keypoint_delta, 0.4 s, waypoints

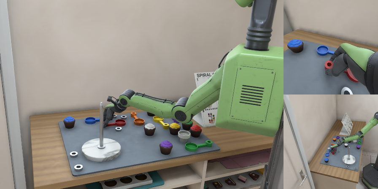R -166 644 1339, -40 91 -13, -31 0 95, 16, tips 15 24 125, 15 67 126, 6 43 74, -10 40 66. Base. Camera 671, 2 34 94, 100 -5 0

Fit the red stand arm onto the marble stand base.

R508490504495500516505500484t502524492i503477491m500500495r500500495 B500500500
